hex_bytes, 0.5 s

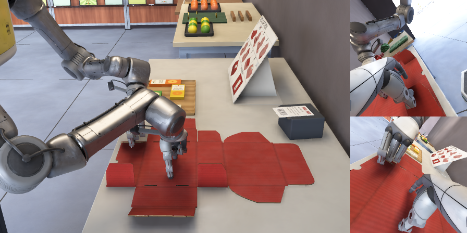R -26 610 971, 1 100 1, 18 -1 98, 58, tips 10 -1 133, 16 100 136, 7 47 73, -11 45 65. L -146 588 1063, 0 99 -17, -3 17 99, 19, tips 16 -29 121, 17 -81 123, 7 -47 80, -11 -43 71. Base. Camera 627, -1 43 90, 100 3 0

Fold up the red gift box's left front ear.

80080080080080080094280D85A80180C7A38068008017DF80080D7DB8117D49258B58117E8B607EB867801800800800800800800800800800800800800
